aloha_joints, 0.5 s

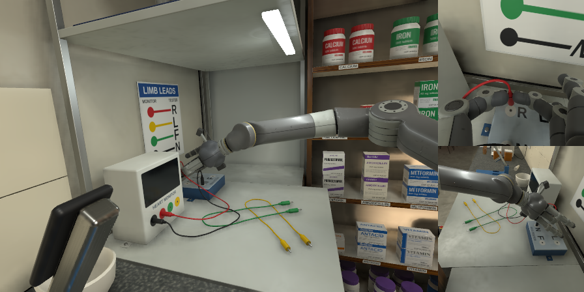R joints 13 67 72 70 -61 23 72, 834 443 104, 52 72 -46, 83 -55 7, 6, tips 0 -16 157, 30 94 176, 0 13 161, -30 94 176. Torso joints 641. Base. Camera -29 563 352, 94 -29 -19, -30 -95 -6
[0.225, 1.177, 1.265, 1.223, -1.073, 0.401, 1.259, 0.04, 0.000, -0.016, 0.157, 0.030, 0.094, 0.176, 0.000, 0.013, 0.161, -0.030, 0.094, 0.176, 0.641, 0.000, 0.000, 0.000]

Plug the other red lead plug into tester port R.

[0.251, 1.193, 1.264, 1.262, -1.070, 0.334, 1.284, 0.00, 0.000, -0.011, 0.155, 0.030, 0.094, 0.176, 0.000, 0.003, 0.156, -0.030, 0.094, 0.176, 0.641, 0.000, 0.000, 0.001]
